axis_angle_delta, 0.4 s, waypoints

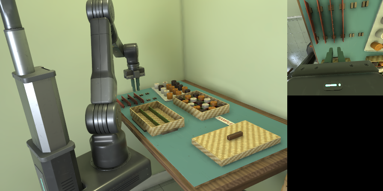R 455 302 111, 0 0 -100, 96 -29 0, 14. Base. Camera -353 -773 554, 59 74 -34, 75 -65 -10

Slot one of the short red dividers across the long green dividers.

position: 1.3 5.4 -6.6; rotation: 0.96 -0.29 0.07 0.4
base: 0.0 0.0 0.0
